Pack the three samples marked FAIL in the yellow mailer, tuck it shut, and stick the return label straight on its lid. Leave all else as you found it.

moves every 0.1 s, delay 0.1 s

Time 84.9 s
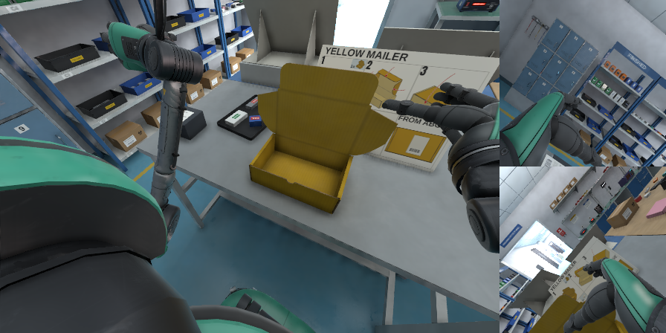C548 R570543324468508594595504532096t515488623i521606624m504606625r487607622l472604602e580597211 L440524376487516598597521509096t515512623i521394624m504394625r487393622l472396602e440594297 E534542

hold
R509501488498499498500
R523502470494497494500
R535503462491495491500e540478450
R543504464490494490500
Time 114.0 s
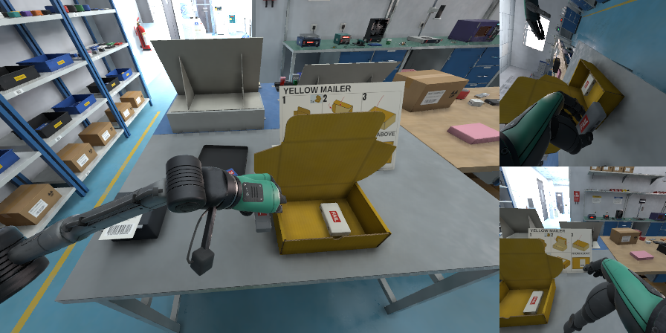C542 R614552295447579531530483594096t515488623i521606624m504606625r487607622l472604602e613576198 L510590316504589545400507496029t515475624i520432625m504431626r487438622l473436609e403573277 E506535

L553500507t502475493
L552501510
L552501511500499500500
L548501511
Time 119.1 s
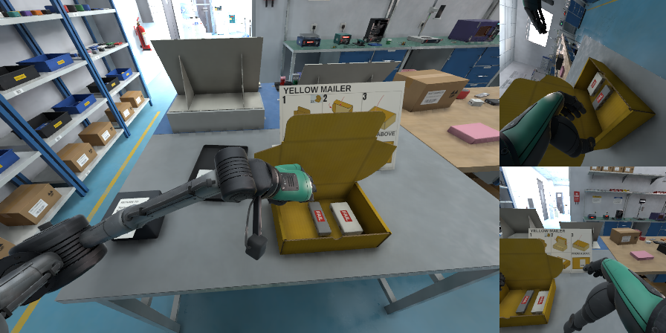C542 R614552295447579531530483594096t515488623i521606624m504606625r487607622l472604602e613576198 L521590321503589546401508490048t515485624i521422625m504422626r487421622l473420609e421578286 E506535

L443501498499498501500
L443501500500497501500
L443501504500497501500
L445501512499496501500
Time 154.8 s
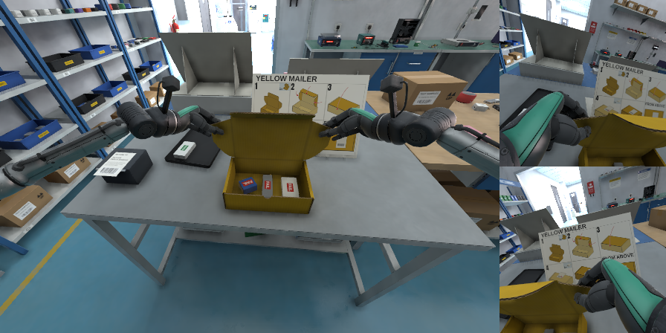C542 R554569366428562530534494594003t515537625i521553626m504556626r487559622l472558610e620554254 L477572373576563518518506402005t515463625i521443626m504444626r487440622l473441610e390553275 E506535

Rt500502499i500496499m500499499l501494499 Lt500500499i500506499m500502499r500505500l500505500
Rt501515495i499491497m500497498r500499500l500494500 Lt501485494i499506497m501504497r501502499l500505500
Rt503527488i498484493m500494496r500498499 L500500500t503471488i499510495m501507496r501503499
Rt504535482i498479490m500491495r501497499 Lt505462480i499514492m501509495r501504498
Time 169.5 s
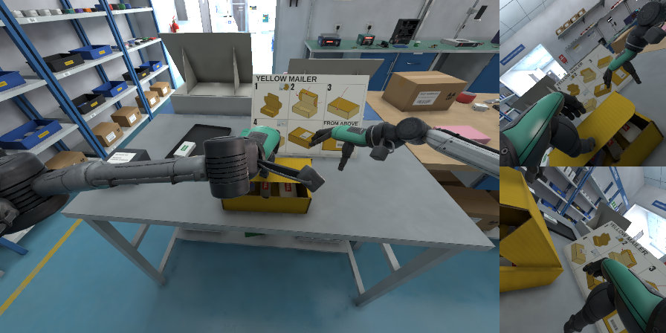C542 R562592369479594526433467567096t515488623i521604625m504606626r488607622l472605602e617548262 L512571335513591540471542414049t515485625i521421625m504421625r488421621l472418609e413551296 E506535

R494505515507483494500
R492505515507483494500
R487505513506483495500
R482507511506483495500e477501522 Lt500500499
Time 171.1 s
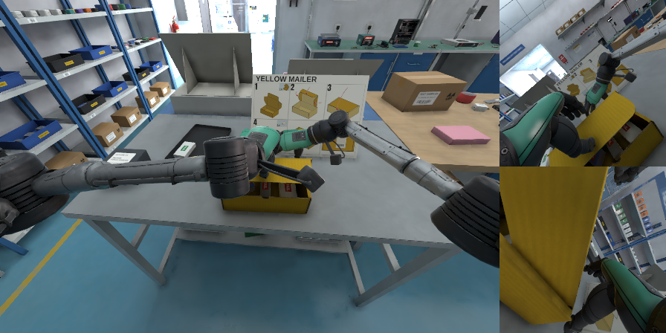C542 R528604379478591535403478496096t515488623i521604625m504606626r488607622l472605602e584556287 L512571335513591540471542414049t515485624i521421625m504421625r488421621l472418609e413551296 E506535

R501500496 L501511500
R503500492 L502522501e499507498
R503500493 L502526507
L502522515
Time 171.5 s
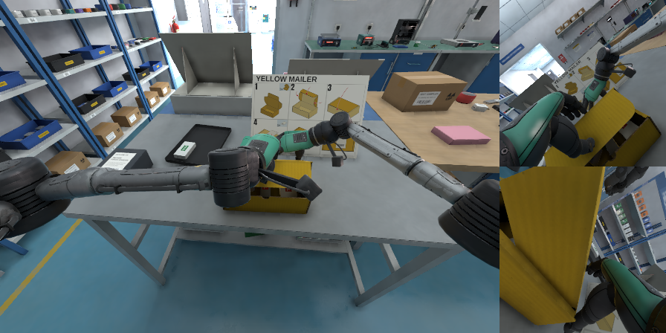C542 R529604377478591535403478496096t515488623i521604625m504606626r488607622l472605602e587557285 L513577336513591540471542414050t514486624i521421625m504421625r488421621l472418609e414553296 E506535

L502520520497500501500t502499500
R499500500500500500500 L502518521495500501500
R499500500 L501511514497500501500t501496501
Ri501503499 Lt501495500i500502500m500501500r500504500l500505500
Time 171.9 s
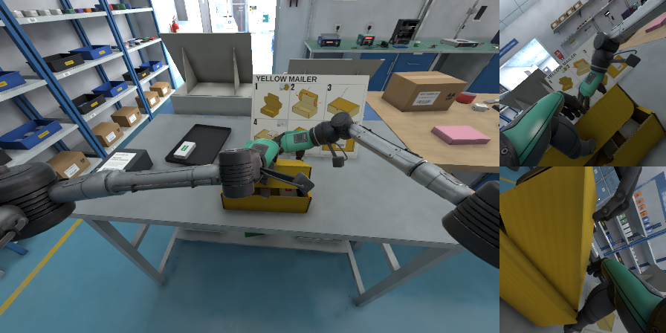C542 R529604376478591535403478496096t515488623i520604625m504606626r488607622l472605602e588557285 L513585343512593535471537412053t515489624i521421625m504421625r488421621l472418609e415555295 E506535

Ri501504499 Lt501490500i500504500m500502500r500506500l500506500
Ri502504499
hold
Lt500493499
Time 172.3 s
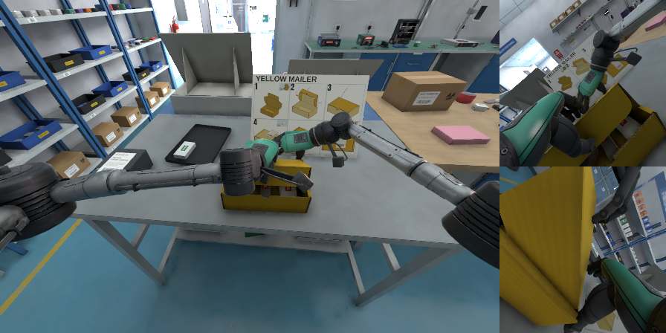C542 R529604377478591535403478496096t515488623i521606624m504606626r488607622l472605602e588557285 L513585344511593535470537412049t515486625i521423626m504423625r488426621l472424609e415555295 E506535

hold
L500501501500500500500t501495500i500502500m500499500
L500507501498500500500t501497500i500501500
L499513500496500501500t501498500
Ri502503499 L499517499495500502500
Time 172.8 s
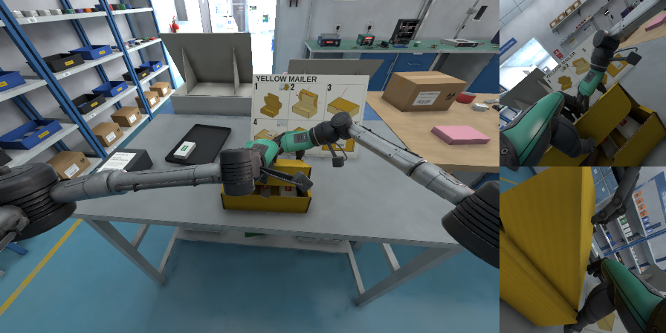C542 R529604377478591535403477496096t515488623i521605624m504606626r488607622l472605602e588557285 L513586344511593535470536412049t515487624i521423626m504423625r488427621l472424609e415556295 E506535

L499517499494500503500t500497500i500501500m500499500
L499517498492500503500t499493500e503499502
L499516498491500503500t499488499i500503500m500501500
L499511499493500503500t499488499i500504500m500502500
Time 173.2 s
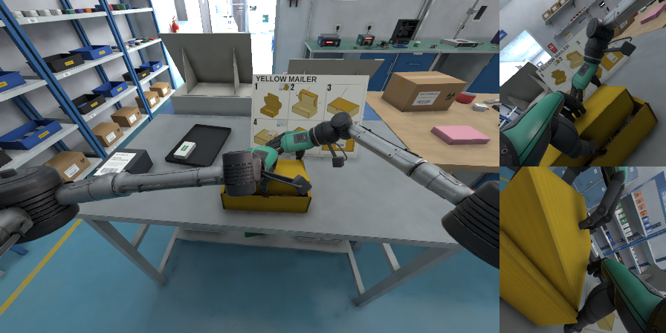C542 R529604377478591535403478497096t515488623i521606624m504606626r488607622l472605602e588557285 L513591342509596527469529409055t516491625i521421625m504421625r488427621l472424609e415556296 E506535

hold
Lt499487499i500505499
Lt499485499i500506499m500503500
R499499500t500507502i501499501m500498500r500497500l500498501 L498504500499500501500
R500492501t500513501i500492501m500492499r500492500l500494503 L494501491505500499500t499488499i500504500m500501500r500497500l500497500
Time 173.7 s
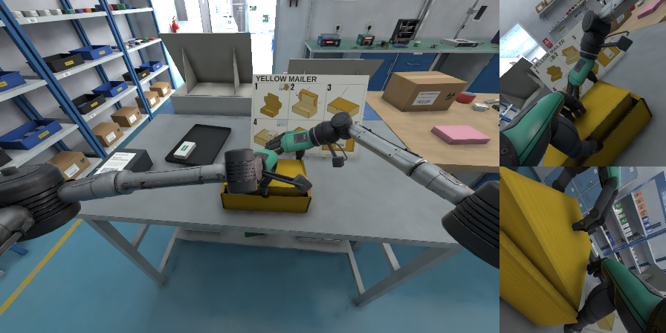C542 R529604377478591535403477497096t515488623i521606624m504606626r488607622l472605602e588557285 L513593342508597523469524408055t516491625i521421625m504421625r488427621l472424609e416556296 E506535

R500484502t500515501i500488501m500489500r500488500l501492504e503490502 L490500481511500496500t499495499i500499500m500498500r500492500l501495500
R500479502t500511500i500486500m500488500r500489500 L489504477512500495500t498502500i500495500m500496500r500490500l501493500
R499478500t500509500i500488500m500488500r500489500l500496502 L492510480509500497500t499506500m500495500r500492500
R500479498t500505500i500495500m500489500r500490500l500494503 L496516487505500499500i500497500l500496500
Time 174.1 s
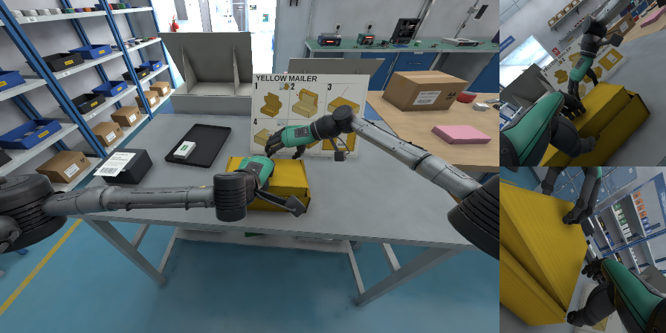C542 R529598377478591535403478496076t515503625i521593625m504595625r488595622l472597606e589554285 L510593336512592536470538412053t516486624i521418625m504417625r488419622l473419609e411559291 E506535

R501481497t500504500i500495500m500495500r500495500l500491503 L499519493l499497500
R501481496t500503500i500498500m500501500r500497500 L500517496l499497500
R499480495t501511500i500493500m500499500 L500512498m500503500e500501499
R499480494t500501500i500498500 L500508499i500502500m500504500l500499500
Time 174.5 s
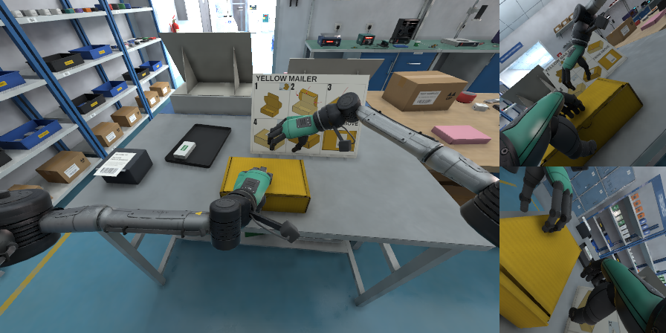C542 R529590376478591535403478496061t515509625i521585625m504586625r488586622l472588609e591551285 L509600333513590541471543415062t515490624i521414625m504412625r488416621l473414609e409563289 E506535

R500481495t500498500i500501500 L500504499m501505500
R500489497
Ri500501500 Lm501506500
Lm500507500
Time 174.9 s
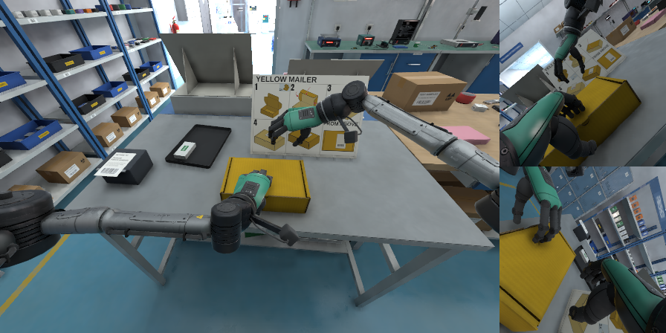C542 R529583374478591535403478496059t515511625i521584625m504585625r488585622l472587609e594548284 L509602333513590541471543415062t515490624i521415625m504412625r488415621l473413609e409563289 E506535

Rt500499500
R501500500 L500500499t500497500i500504500m500505500r500503500l500503500
R504499497498502501500 L499480499t500491500i500509500m500509500r500508500l500509500
R506498495497503503500 L495460500t500488500i500512500m500512500r500512500l500512500
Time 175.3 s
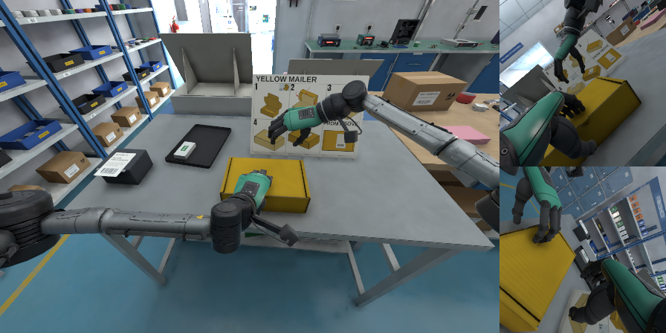C542 R529583374478591535403478496060t515510625i521584625m504585625r488585622l472587609e594548284 L509601333513590541471543415061t515490624i521416625m504413625r488416621l473414609e409563289 E506535

R507497493496503504500 L478461501502498500500t500489500i500512500m500512500r500512500l500512500e480479495
R507498493496503503500 L460476501504496501500t500491500i500507500m500512500r500505500l500505500e466480482
R506497493496503503500 L449488502505496501500t500498500i500504500m500505500r500505500l500504500e458483470
R506497493496503503500 L446495504505496501500t500498500i500503500m500504500e458484463
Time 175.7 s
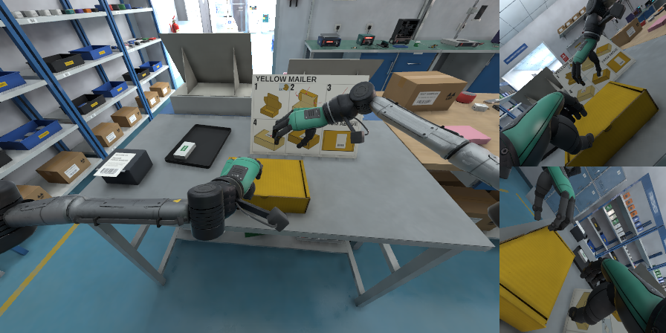C542 R532582371475592531404473502060t515510625i521584625m504585625r488585622l472587609e597549282 L500588333511589543473545415033t515477624i521430625m504429625r488429622l473428609e401556286 E506535

R508498493496503503500 L445500507505495501500t500498500i500502500m500501500e461485458
R508497494496503503500 L447501509506495501500t501488497i500506499m500504499e468482458
R508498493496503503500 L447502510506495501500t500499500i500501500m500501500
R507498493496503503500 L447502510505495501500t500491498i500505499m500503499
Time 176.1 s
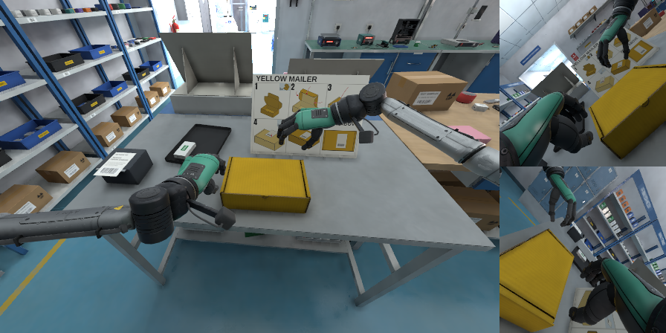C542 R535581368472592527405469508060t515509625i521584625m504585625r488585622l472587609e601549279 L476587336507586551478551417025t516472624i521433625m504432625r488432622l473430609e385549269 E506535

R507498493496503503500e509498493 L446501508505495501500t499505502i500498501m500499501
R507498493496503503500 L445499505505495501500t499504501
R508497493496503504500 L445497501505495501500
R508498494496503504500 L446495498506495501500t500502500
